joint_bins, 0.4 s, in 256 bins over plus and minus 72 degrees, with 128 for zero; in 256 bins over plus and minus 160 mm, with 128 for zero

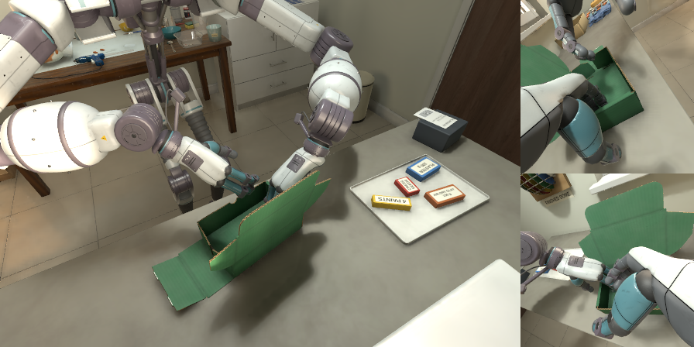R joints 76 58 -66 123 57 -44 89, 629 -52 940, -13 76 -64, 97 -3 -23, 74, tips 21 11 153, 29 105 155, 6 105 154. L joints 81 36 -66 92 85 -62 -40, 710 34 817, 1 0 -100, -10 100 0, 72, tips 21 -12 153, 30 -104 154, 6 -104 154. Torso joints 454. Base. Camera 1101 -300 1420, -61 39 -69, 58 82 -5

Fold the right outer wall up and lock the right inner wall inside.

136 135 122 126 136 131 95 160 128 128 128 128 128 128 128 128 128 128 128 128 129 128 128 129 154 128 128 128 128 128 128 128 128 128 128 128 128 128
